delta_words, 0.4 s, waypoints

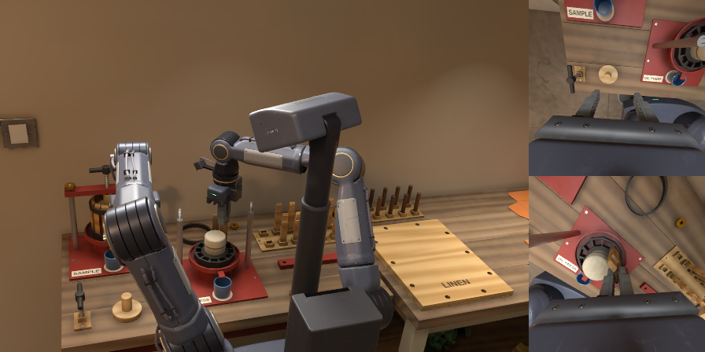R -53 828 1316, 0 100 0, 46 0 89, 8. L -252 777 1116, 0 100 0, 96 0 30, 62. Base. Camera 988, 3 46 89, 100 -7 0

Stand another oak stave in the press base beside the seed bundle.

R up 2 tipaway 0 open 9 L right 0 B500500500
